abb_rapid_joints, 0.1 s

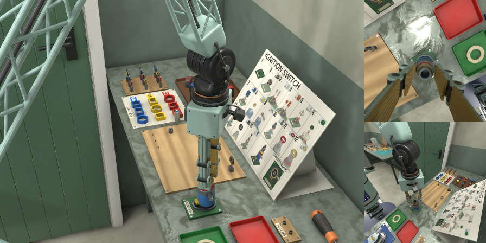R joints -25 36 123 1 22 61, 601 266 106, 0 0 -100, -60 -80 0, 46. Torso joints 162. Base. Camera 267 -676 938, 23 80 -55, 96 -28 -2
MoveAbsJ [-24.9,35.6,122.6,0.6,22.0,61.3], vmax, fine, tool0;
g_MoveTo 46.0;
Set_torso [162.1];
Set_base [0.0,0.0,0.0];

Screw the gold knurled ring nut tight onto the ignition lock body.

MoveAbsJ [-25.2,35.5,122.7,-0.4,21.6,42.0], vmax, fine, tool0;
Set_base [-0.1,0.0,0.0];
